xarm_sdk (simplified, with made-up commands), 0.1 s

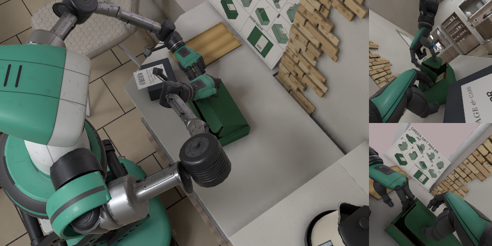R 517 48 858, 21 1 -98, 97 14 21, 47, tips 15 16 124, 24 77 125, 6 77 125, -10 40 66, -22 39 60. L 531 139 783, 10 -63 -77, -10 77 -63, 41, tips 15 -19 124, 23 -74 125, 6 -76 126, -10 -41 66, -22 -39 60. Base. Camera 186 -527 2041, 16 39 -90, 88 -48 -5
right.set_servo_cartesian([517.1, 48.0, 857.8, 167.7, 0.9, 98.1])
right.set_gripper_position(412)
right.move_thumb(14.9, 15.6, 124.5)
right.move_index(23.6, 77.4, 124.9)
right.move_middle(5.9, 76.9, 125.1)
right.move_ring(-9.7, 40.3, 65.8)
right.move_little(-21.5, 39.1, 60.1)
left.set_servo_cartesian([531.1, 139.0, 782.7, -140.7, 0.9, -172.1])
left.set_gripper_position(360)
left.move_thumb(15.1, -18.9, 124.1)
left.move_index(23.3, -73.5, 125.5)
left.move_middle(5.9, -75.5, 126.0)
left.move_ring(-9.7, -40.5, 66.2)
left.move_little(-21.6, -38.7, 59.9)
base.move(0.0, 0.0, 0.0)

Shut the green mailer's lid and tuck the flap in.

right.set_servo_cartesian([514.5, 49.4, 834.5, 160.1, 0.6, 97.9])
right.set_gripper_position(279)
right.move_thumb(15.4, 20.9, 124.4)
right.move_middle(5.9, 76.9, 125.2)
right.move_ring(-9.7, 40.3, 65.6)
right.move_little(-21.4, 39.1, 60.2)
left.set_servo_cartesian([531.0, 138.8, 771.2, -142.4, 0.5, -172.1])
left.set_gripper_position(226)
left.move_thumb(15.1, -19.4, 124.2)
left.move_index(23.3, -70.5, 124.5)
left.move_middle(5.8, -66.8, 124.5)
left.move_ring(-9.7, -40.6, 66.5)
left.move_little(-21.2, -38.4, 59.3)
base.move(0.2, 0.0, 0.0)
